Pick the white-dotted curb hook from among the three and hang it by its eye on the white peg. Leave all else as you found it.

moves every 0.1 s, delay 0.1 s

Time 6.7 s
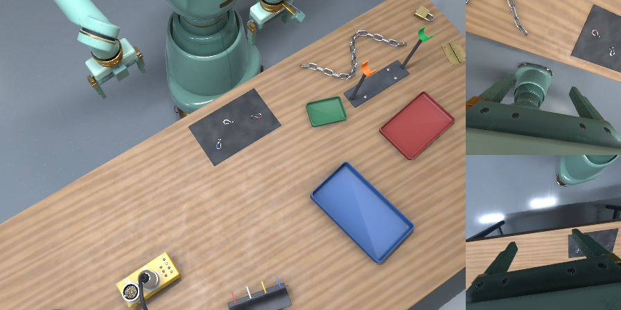C572 R419765384500600500580500560110e376692440 L514780432501600500420501440110e568722481

hold
R504500500500494500500e495507494
R511500500500486500500e491516486
R518501498500476500500
R524503497500467500500 L500499501
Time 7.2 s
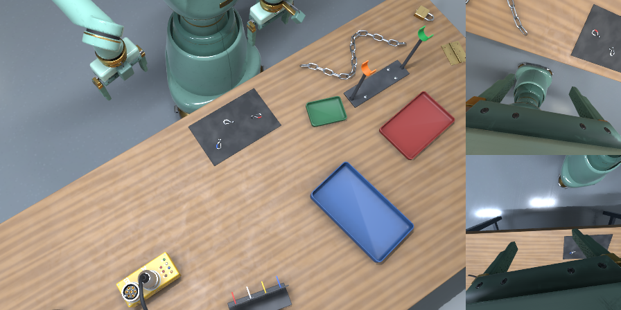C572 R422765384500600500570500571110e374695438 L514780432501600500420501440110e568722481

R528504498500462500500
R529505498500461500497
R528506498500462499500
R528508498501462499493
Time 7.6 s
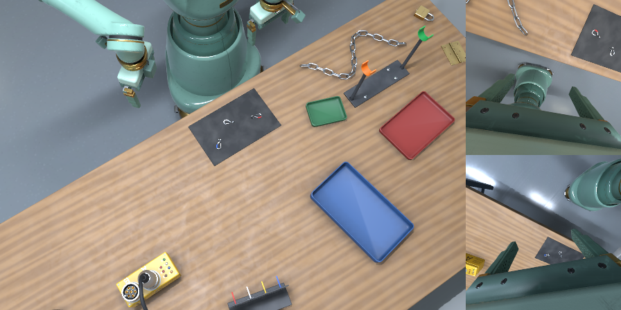C572 R434767383500600500521500598107e375702426 L514780432501600500420501440110e568722481

R528509498500461500500
R528510497500461499493
R527510497500461499500
R526511498500462499493
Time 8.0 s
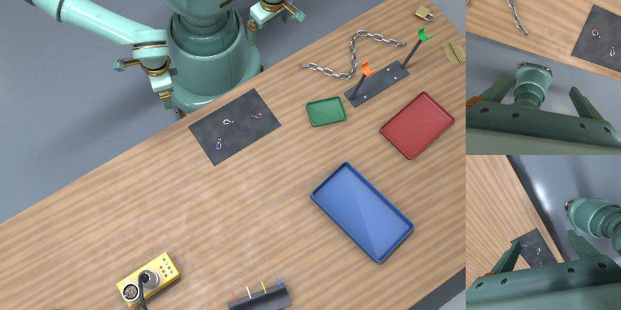C572 R446771381500600501463499593093e381708415 L514780432501600500420501440110e568722481

R526513498500462499500
R526514498500462499493
R525514498500462499500
R525515498500461499493
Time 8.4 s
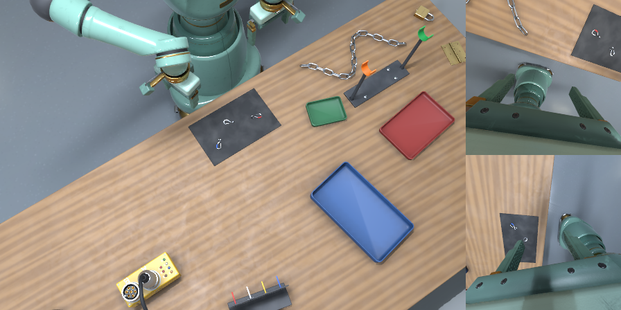C572 R457777380500600501418499557079e389710407 L514780432501600500420501440110e568722481

R524516498500461499500
R523517498500461499492
R522517498500461499500
R522519498500461499493
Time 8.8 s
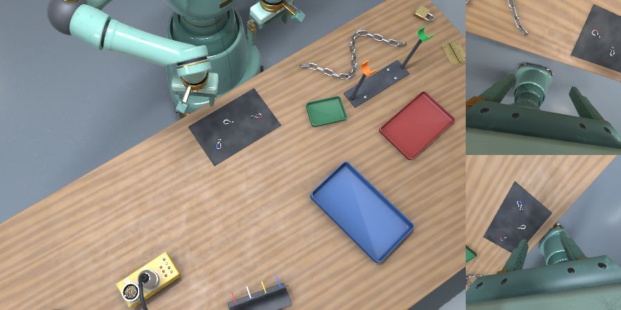C572 R467784379499600501400499502064e398714400 L514780432501600500420501440110e568722481

R522520498500462499500e517516487
R520521499499462499493e517517488
R518522499499461499500e516518489
R518523499500461499493
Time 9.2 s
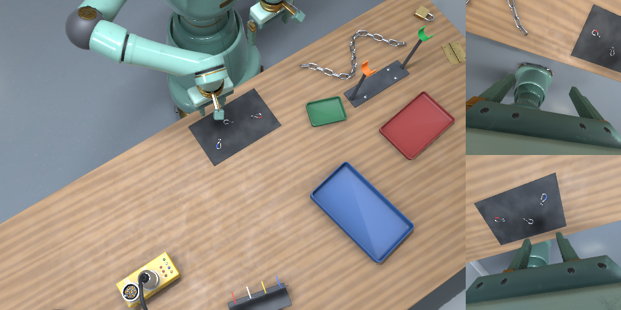C572 R476793379499600501415500447050e407720394 L514780432501600500420501440110e568722481

R516524499500461499500
R514526499500461500493e516513493
R510524499500464500500e513509495
R506521500500470499500e508512496
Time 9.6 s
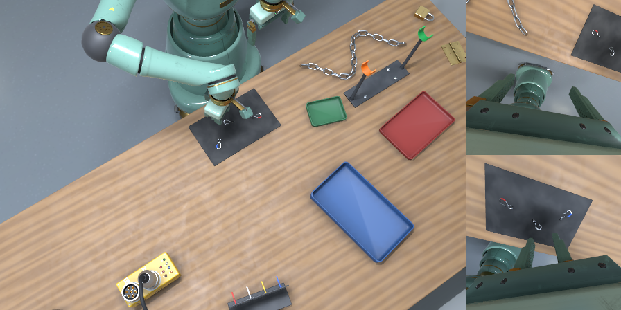C572 R483803378499600501459500409036e414727391 L514780432501600500420501440110e568722481

R503517500500477499500
R502511500500484499500
R501505500500491500500
R500502501499496500500
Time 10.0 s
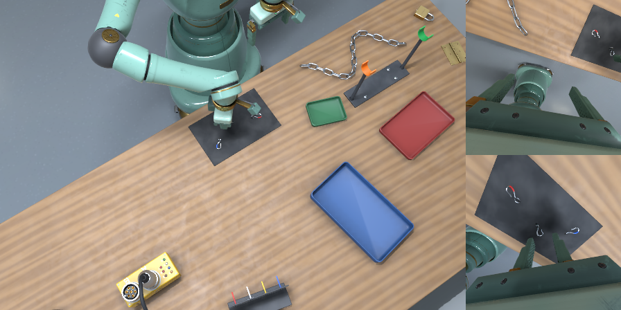C572 R484810378500600501489501401036e417731389 L514780432501600500420501440110e568722481

hold
hold
hold
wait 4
R500505503500499500497
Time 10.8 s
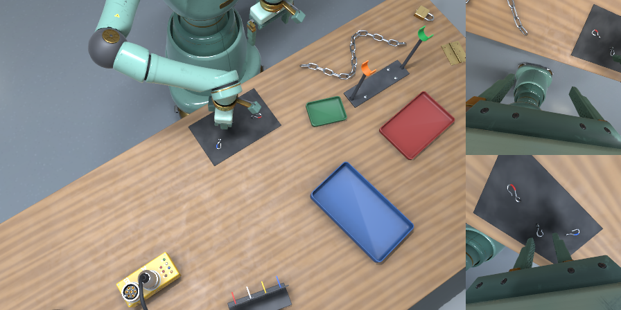C572 R484810378500600500491500400036e417732389 L514780432501600500420501440110e568722481

R501511504500499500496
R501513504
R500512503500500500497
R500509502
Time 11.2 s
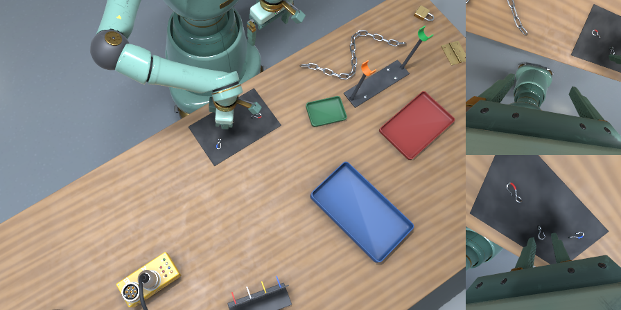C572 R485814379500600500492500400032e418733389 L514780432501600500420501440110e568722481

R500507501500500500497
R499504501
R499501500500500500497
R500500500
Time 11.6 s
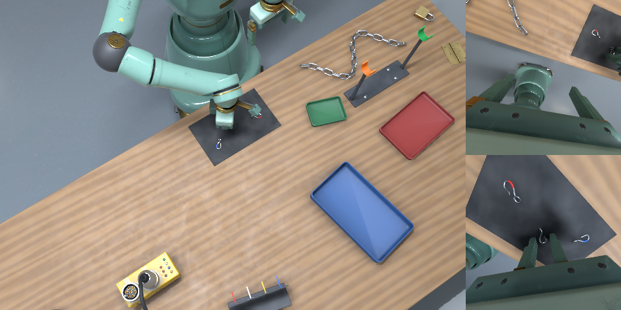C572 R485817379500600500492500400023e418735388 L514780432501600500420501440110e568722481

hold
hold
R500499500500500500497
R500499500500500500496
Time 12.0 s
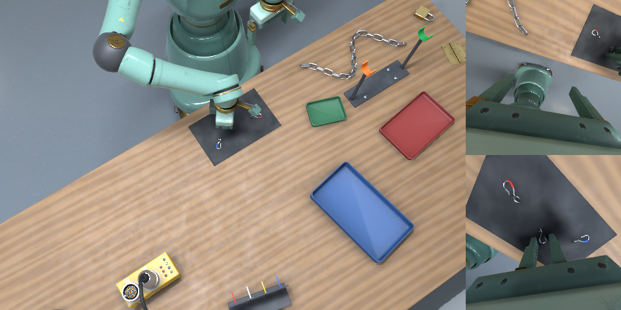C572 R485817379500600500492500400020e418735388 L514780432501600500420501440110e568722481

hold
R499500501500500499497
hold
R500499501500500500500
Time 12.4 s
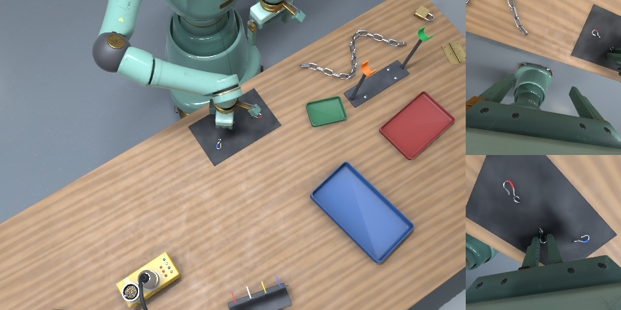C572 R485818379500600500492500400016e418735388 L514780432501600500420501440110e568722481

hold
R500499500500500500497
R499500500500500500496
hold
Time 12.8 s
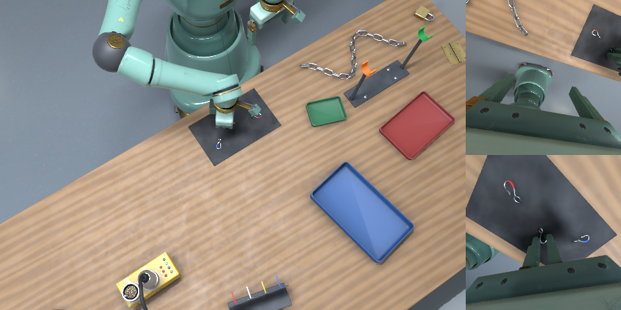C572 R485817379500600500492500400014e418735388 L514780432501600500420501440110e568722481

hold
hold
hold
R500496501
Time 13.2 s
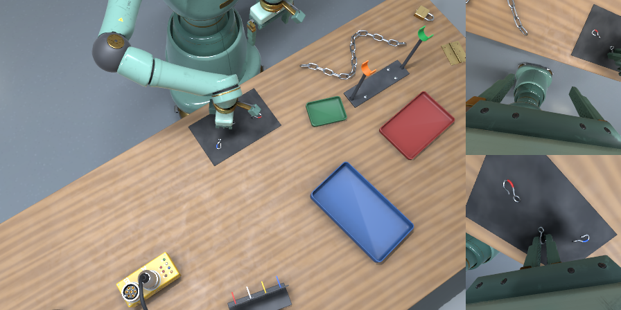C572 R484817379500600500492500400012e418735388 L514780432501600500420501440110e568722481

R500491501
R500481500500500500497
R500470501
R500463501
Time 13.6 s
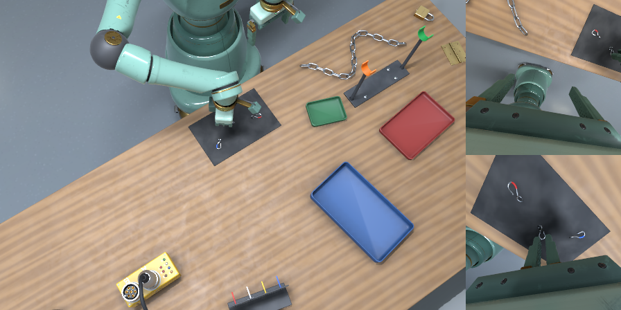C572 R485812379500600500492500400008e417733389 L514780432501600500420501440110e568722481

R500462501500500500497
R500468500
R500477500
R500487500
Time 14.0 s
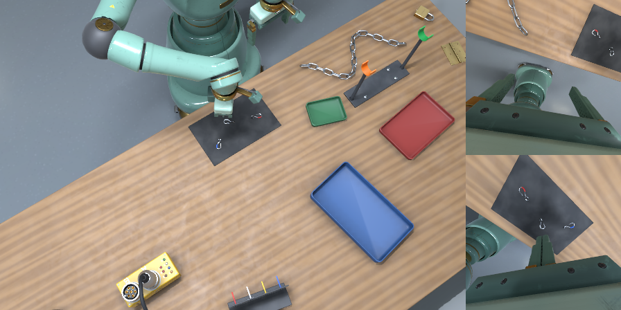C572 R484797379500600500492500400000e415725391 L514780432501600500420501440110e568722481

R500495501
hold
hold
R500508500500500500530
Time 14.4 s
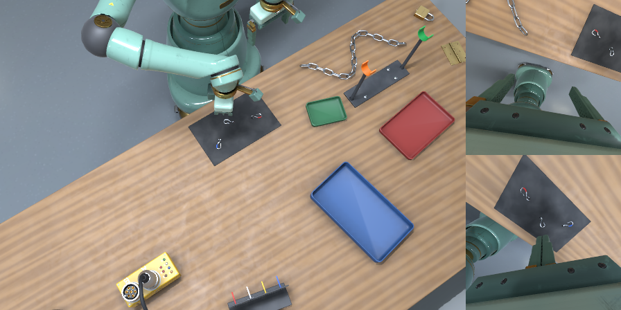C572 R484795379500600500492500400000e415723392 L514780432501600500420501440110e568722481

R500518501
R500528501
R500533501500499500500
R500532501
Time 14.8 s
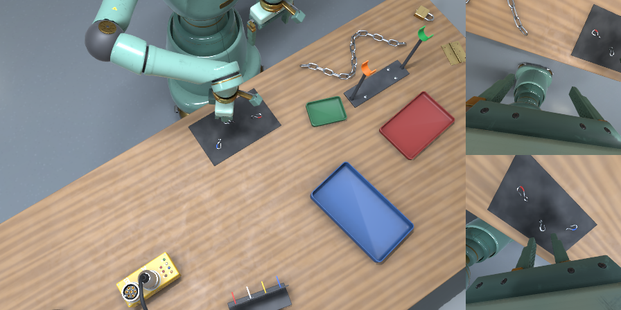C572 R485804380500600500492500400030e416726390 L514780432501600500420501440110e568722481

R500528501
R500521501
R499515501499500500497
R499509501
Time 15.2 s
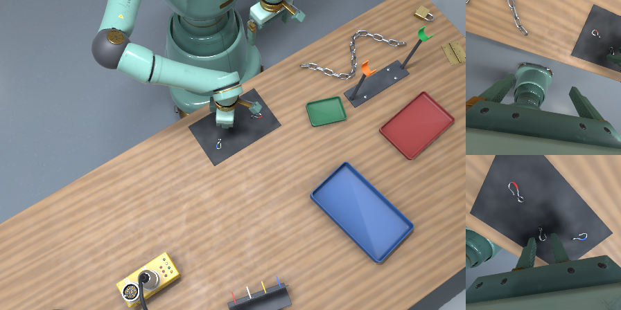C572 R485815380500600500492500400030e419732389 L514780432501600500420501440110e568722481

R500505501500500500500
R500502500
hold
R500500500
hold
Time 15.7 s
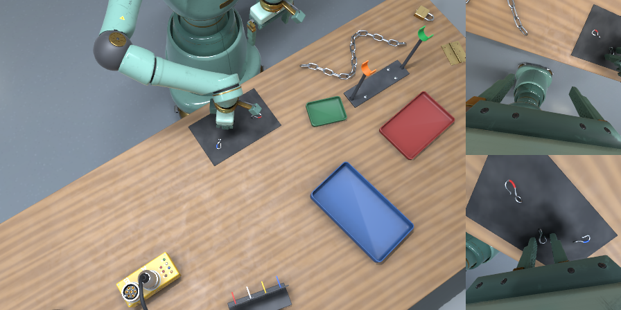C572 R485818380500600500492500400027e419733388 L514780432501600500420501440110e568722481

hold
R500500500500500500497
hold
R500500501500500500497
hold
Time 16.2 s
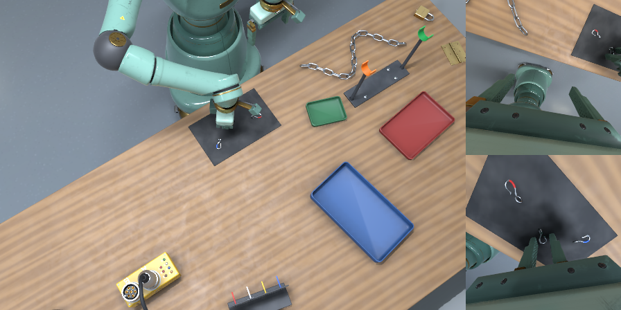C572 R485818380500600500493500400025e419733388 L514780432501600500420501440110e568722481

R500500500500500500497
hold
R500500500500500500497
hold
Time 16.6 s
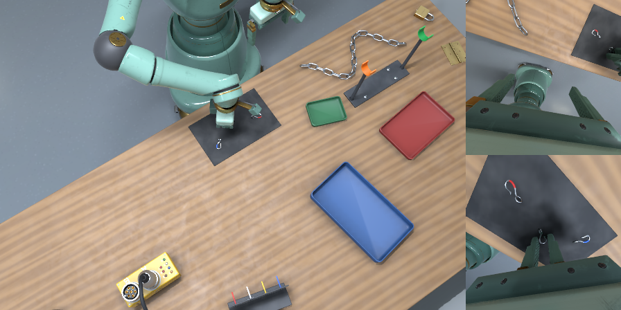C572 R485818380500600500493500400018e419733388 L514780432501600500420501440110e568722481

R500500501500500500497
hold
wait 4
R500494501
R500487501e495498501
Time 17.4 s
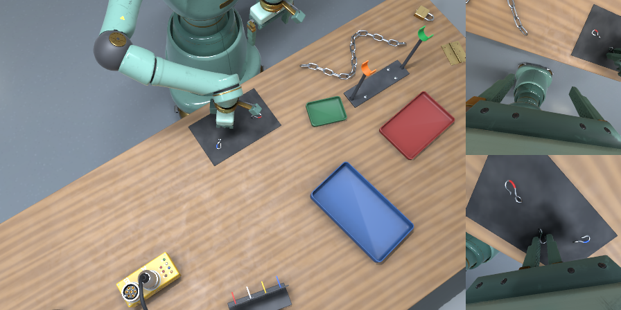C572 R485818380500600500493500400015e419733388 L514780432501600500420501440110e568722481

R500475500e492490503
R499466500e494484504
R500462501
R500464501500500500500
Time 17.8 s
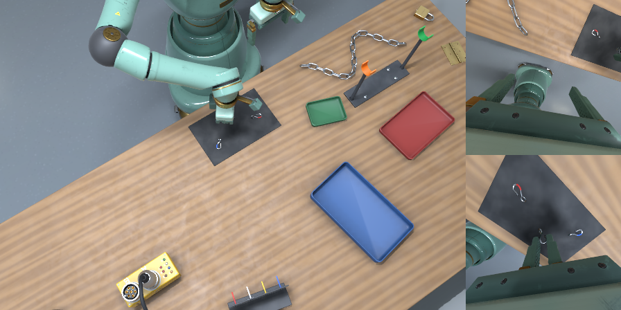C572 R485808380500600500493500400015e417729390 L514780432501600500420501440110e568722481

R500471500
R500482500
R500491500
L500500500
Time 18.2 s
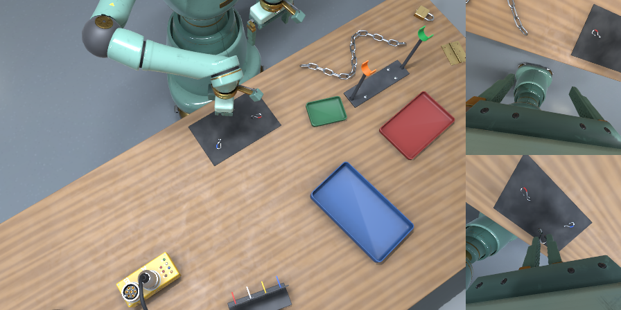C572 R485796380500600500493500400015e415723391 L514780432501600500420501440110e568722481

hold
R500500501
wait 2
B501498501
B503493505
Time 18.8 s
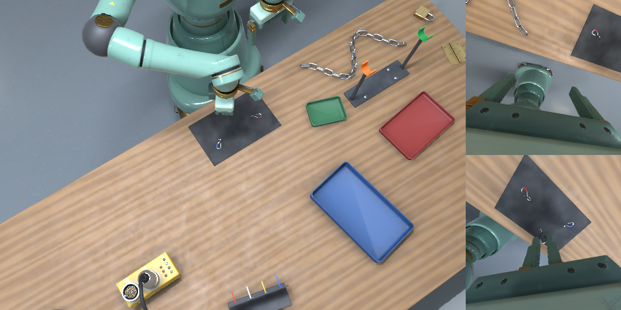C572 R485795380500600500493500400015e416723392 L514780432501600500420501440110e568722481

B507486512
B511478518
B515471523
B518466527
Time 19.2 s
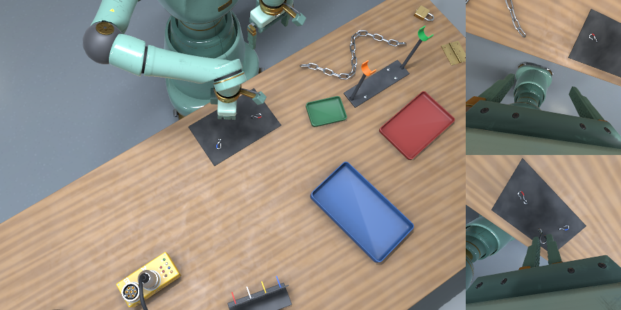C572 R487795375500600500496500400015e417723384 L514780428501600500422500437110e566722478

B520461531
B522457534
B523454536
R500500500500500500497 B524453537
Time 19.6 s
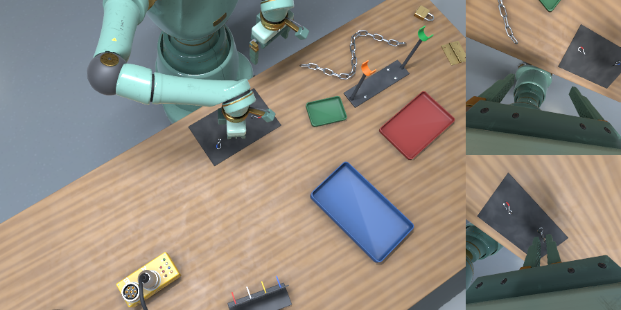C572 R493795359500600500506500400012e424723358 L514780415501600500429500429110e561722469

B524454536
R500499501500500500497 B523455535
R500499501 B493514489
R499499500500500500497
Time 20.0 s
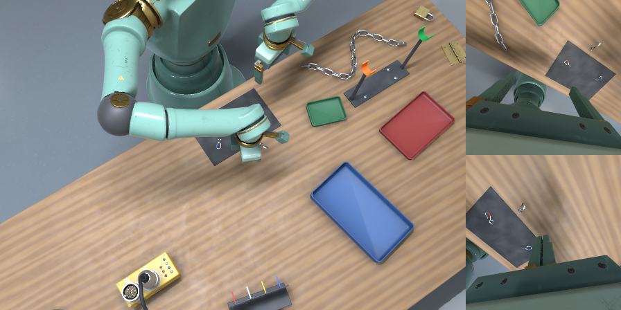C572 R500795345500600500516500401002e430723340 L516780402501600500436501423110e557722462

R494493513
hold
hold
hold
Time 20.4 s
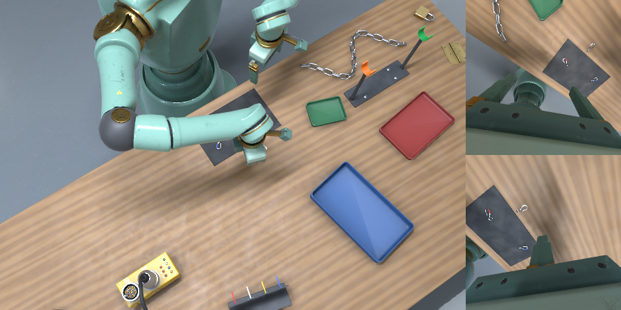C572 R496794343501600501521500402000e430722337 L509778401502600500440502420110e552721465

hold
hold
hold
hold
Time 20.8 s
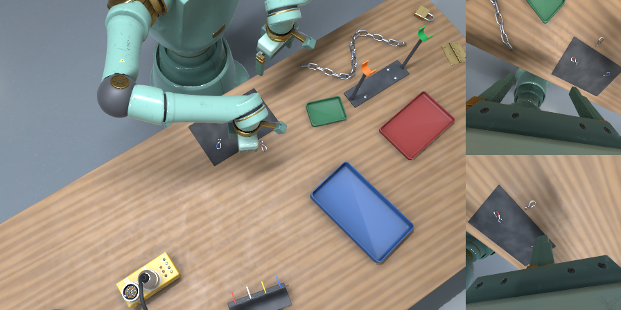C572 R496795354499600500510500400000e426723353 L516779410500600500432500427110e561722467

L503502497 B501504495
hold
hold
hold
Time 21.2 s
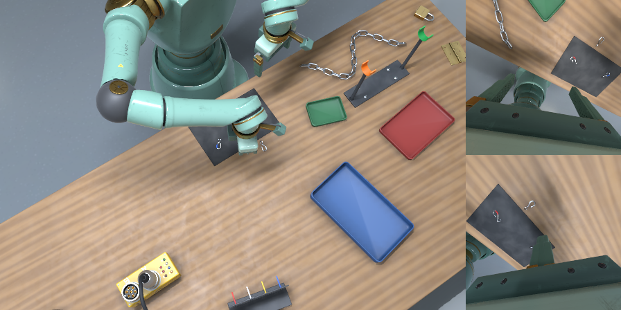C572 R497795354499600500511500401000e426723352 L516780410500600500433501426110e560722468

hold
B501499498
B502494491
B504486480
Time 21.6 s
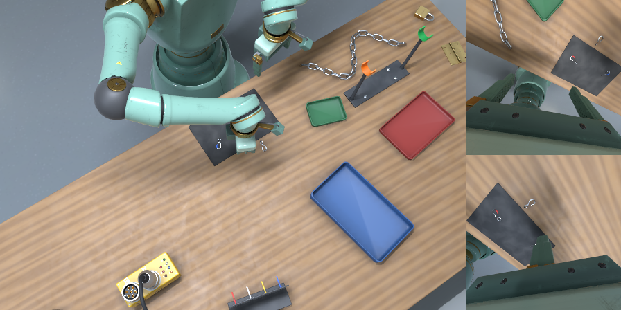C572 R496795353500600500510500401000e426723353 L515780409501600500432501427110e560722467

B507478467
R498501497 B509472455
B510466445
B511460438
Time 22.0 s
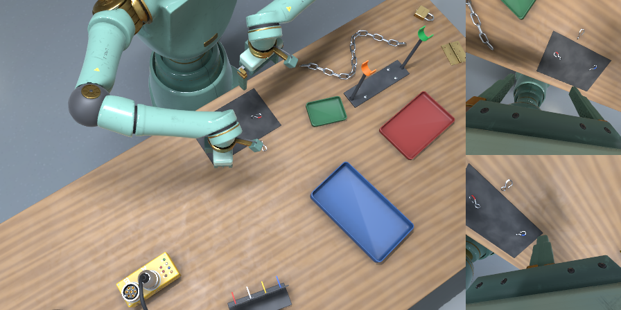C572 R476795339499600500499500400000e402723345 L501780392500600500424500435110e551722440

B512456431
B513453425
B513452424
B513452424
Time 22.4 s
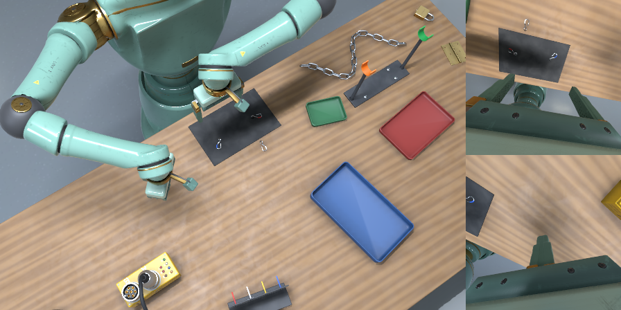C572 R439795321500600500480500402000e372723341 L474780369501600500413501450110e534722411

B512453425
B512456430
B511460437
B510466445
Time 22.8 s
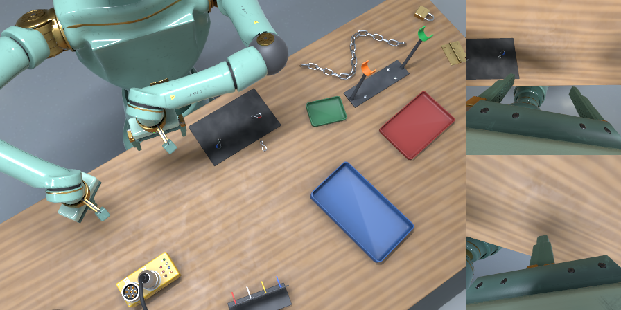C572 R392795309500600500459500409000e331723343 L437780348501600500404501470110e505722375

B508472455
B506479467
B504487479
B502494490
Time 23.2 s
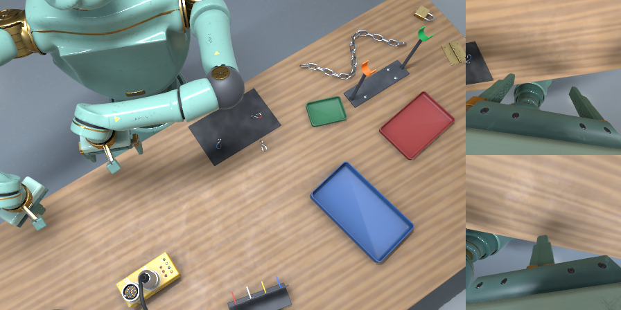C572 R362795307500600500447501415000e307723349 L412780339501600500401501484110e483722357

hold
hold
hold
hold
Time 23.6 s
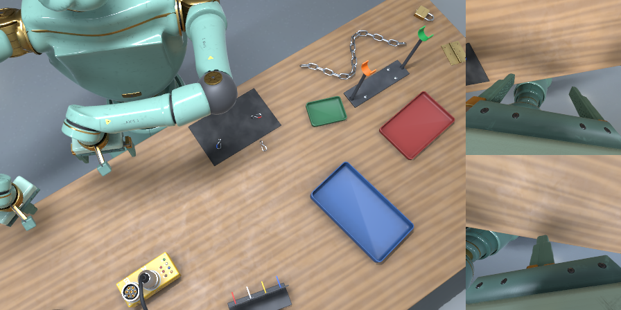C572 R359795307500600500445500416000e304723350 L409780339501600500401501486110e480722355

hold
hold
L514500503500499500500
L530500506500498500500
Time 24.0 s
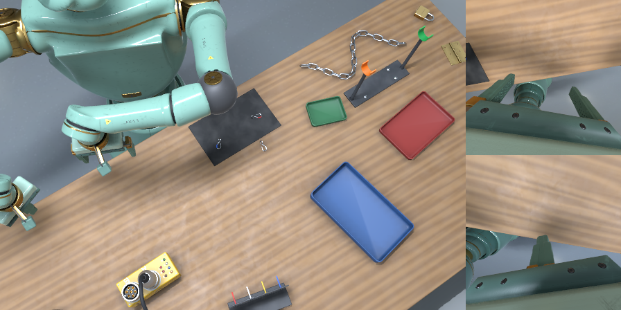C572 R359795307500600500445500416000e304723350 L409780339501600500401501486110e480722355

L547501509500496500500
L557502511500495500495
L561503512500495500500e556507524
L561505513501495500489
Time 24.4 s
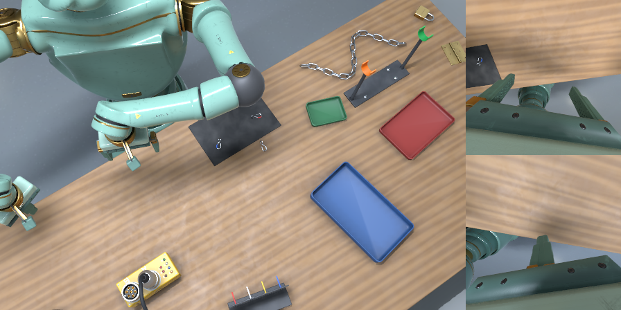C572 R359795307500600500445500416000e304723350 L427780341500600499402500481105e498721360

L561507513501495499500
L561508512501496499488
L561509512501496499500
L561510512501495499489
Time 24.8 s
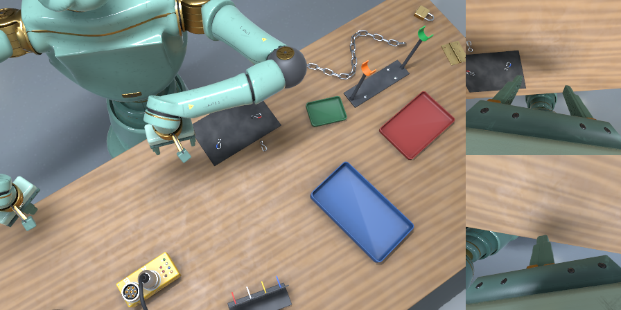C572 R359795307500600500445500416000e304723350 L454783346500600499403500474082e522726375

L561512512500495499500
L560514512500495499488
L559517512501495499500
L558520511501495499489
